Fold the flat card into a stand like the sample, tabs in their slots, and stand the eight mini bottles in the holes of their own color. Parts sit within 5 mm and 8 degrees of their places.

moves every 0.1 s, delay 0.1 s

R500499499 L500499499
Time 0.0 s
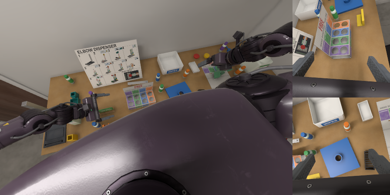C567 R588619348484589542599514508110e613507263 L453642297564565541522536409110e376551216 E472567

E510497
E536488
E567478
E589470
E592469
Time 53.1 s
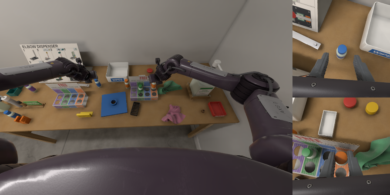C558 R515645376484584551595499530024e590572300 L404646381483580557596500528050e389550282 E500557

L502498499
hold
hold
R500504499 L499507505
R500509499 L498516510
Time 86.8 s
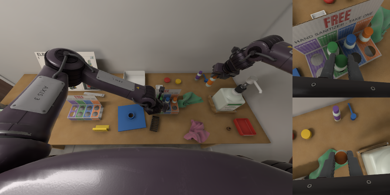C558 R607624366509590543598500480024e626545268 L527655336531577556587500451023e441557309 E500557

L499511499500500499510
L499504498
hold
hold
hold
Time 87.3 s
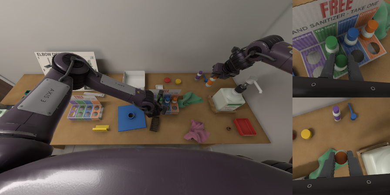C558 R607624366509590543598500480024e626545268 L527660336531577556587500452026e442561309 E500557

hold
R497499498 L498497499
R486499492500498500500 L496486494
R473499485500496500500 L491474489501500500517
R462499479500494500500 L482464489501498500500
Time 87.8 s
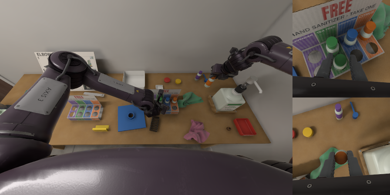C558 R601624363508590544599500483024e626545266 L525655334531576556587500451047e439558308 E500557

R454500475500493500500 L472460493501495500500
R451500473500493500500 L461467500501493500500e469481496
R451501474500493500500 L453477508501491501500e468482494
R452501475500493500500 L449486513501490501500
R453504474500493500500 L448492515501490500500
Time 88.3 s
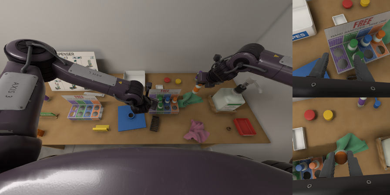C558 R576625350502590545600500496024e626545268 L504639335523576561593501464050e422549305 E500557

R453510474500493500500e491497517 L447496515501491500500
R455516475500494500500e488498522 L446499515501491500500
R461525479500495500500 L447499515501491500500
R467534482499496500500 L448499516501491500500
R480536488 L448500516501492500500e463503472
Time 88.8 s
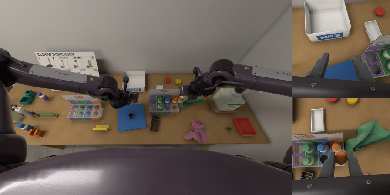C558 R556634338498590544600499506024e622546276 L479638343513574565598501479050e405545296 E500557

R491531494 L448500516501492500500e462512467
R497518496 L447500515501491501500e468514467
R500505498 L447499514501491501500e475506472
L448498513501491500500e478506471
L448499513502491500500e481508471
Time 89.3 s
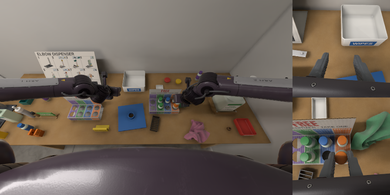C558 R552645336497590544600499507024e619551282 L449638352502574568600502495050e386548279 E500557

L446500511501491500500
L446499510501491500500
L446499507502491500500
R500499499 L446499504501491500500
L446499501501490500500
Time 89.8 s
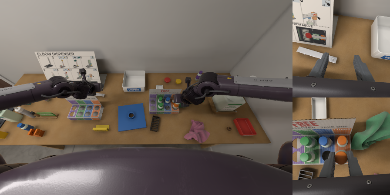C558 R552645336497590544600499507024e619550282 L417638357489572568599502514050e376551260 E500557

L446499499502490501500
L447499497501491501500
L447499495501491500500
L446499493501491500500
L446499492501491500500
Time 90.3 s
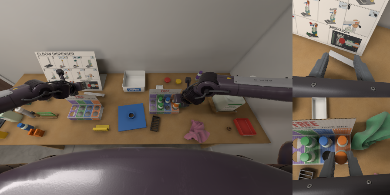C558 R552645336497590544600499507024e619550282 L386638356477571567595502532050e373553247 E500557

L446499492501491500500
L446499492502490501500
L447499492502490501500
L448499492501491500500
L447498492501491500500
